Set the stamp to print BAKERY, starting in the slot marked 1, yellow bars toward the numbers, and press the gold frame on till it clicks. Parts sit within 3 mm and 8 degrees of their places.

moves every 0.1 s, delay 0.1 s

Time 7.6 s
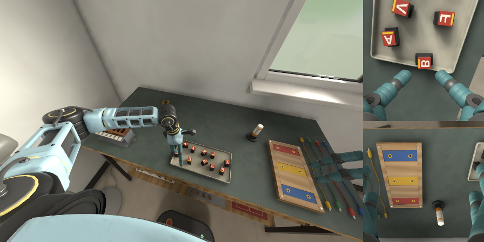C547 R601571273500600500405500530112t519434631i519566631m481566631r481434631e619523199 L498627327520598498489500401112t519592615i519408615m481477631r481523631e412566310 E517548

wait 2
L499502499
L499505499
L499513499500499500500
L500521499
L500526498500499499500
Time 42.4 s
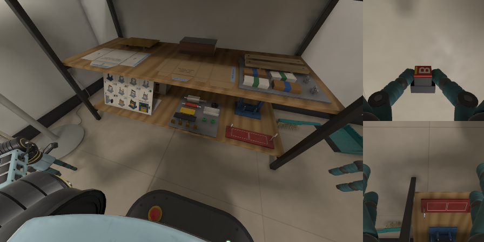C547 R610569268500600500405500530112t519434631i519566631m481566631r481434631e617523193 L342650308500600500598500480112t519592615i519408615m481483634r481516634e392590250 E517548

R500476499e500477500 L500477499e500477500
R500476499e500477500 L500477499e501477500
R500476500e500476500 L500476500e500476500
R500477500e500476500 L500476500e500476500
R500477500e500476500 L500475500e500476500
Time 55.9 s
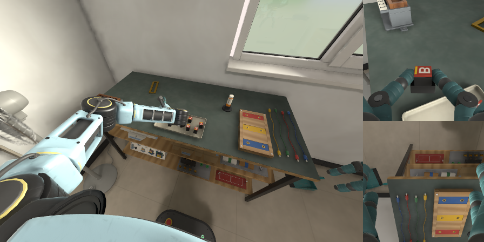C547 R609571268500600500405500530112t519434631i519566631m481566631r481434631e617524193 L458610381427531561564500577112t519592615i519408615m481483634r481516634e434562319 E517548

B546547500
B546547500
B544546500
B541544500
B538540500
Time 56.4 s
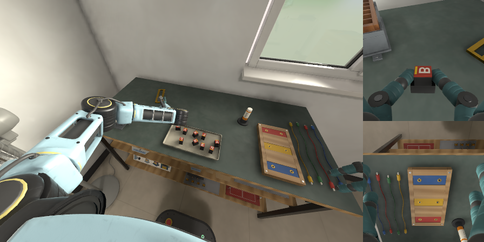C547 R610571268500600500405500530112t519434631i519566631m481566631r481434631e619524189 L458611380427531561564500577112t519592615i519408615m481483634r481516634e436562315 E517548

B533534500
B527528500
B521522500
B514515500
hold
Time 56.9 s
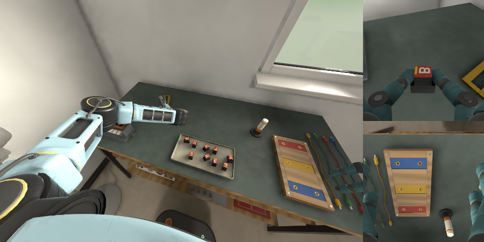C547 R610571267500600500405500530112t519434631i519566631m481566631r481434631e617524191 L458611379427531561564500577112t519592615i519408615m481483634r481516634e434562318 E517548

hold
hold
hold
hold
hold
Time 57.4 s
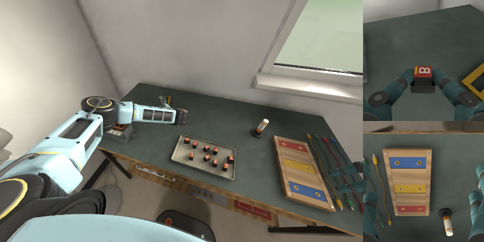C547 R610571268500600500405500530112t519434631i519566631m481566631r481434631e617524192 L458610380427531561564501577112t519592615i519408615m481483634r481516634e434562319 E517548

hold
hold
hold
hold
hold
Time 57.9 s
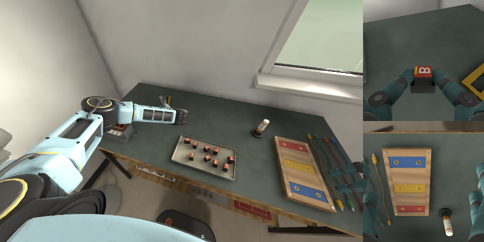C547 R610571268500600500405500530112t519434631i519566631m481566631r481434631e617524192 L458610380427531561564500577112t519592615i519408615m481483634r481516634e434562319 E517548

L499503499
L499507499e505499501
L499518499e509499501
L499528499e517501502
L499535499e520504501
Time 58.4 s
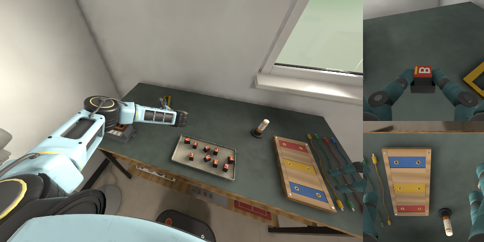C547 R610571268500600500405500530112t519434631i519566631m481566631r481434631e617524192 L458616380427530561564500577112t519592615i519408615m481483634r481516634e437562319 E517548

L500534499e521505500
L499526499500500499500e517504500
L499516499e511502500
L499507499e506500500
hold
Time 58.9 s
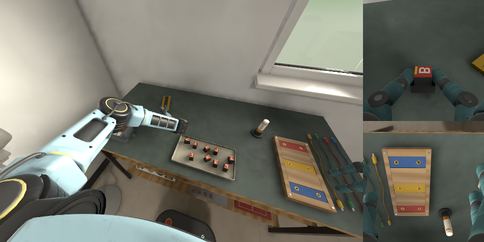C547 R610571268500600500405500530112t519434631i519566631m481566631r481434631e617524192 L458627380427530561564500577112t519592615i519408615m481483634r481516634e444564319 E517548

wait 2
L499500499
L499501499
L499503499
L499504499
L499503499
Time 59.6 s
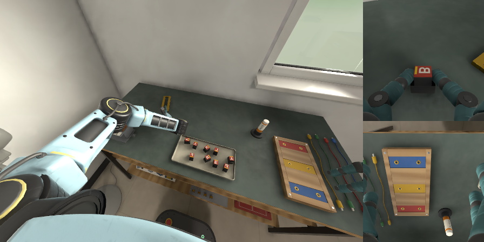C547 R610571268500600500405500530112t519434631i519566631m481566631r481434631e617524192 L458628380427531561564500577112t519592615i519408615m481483634r481516634e444564319 E517548

L499502499
L499500500
hold
hold
hold
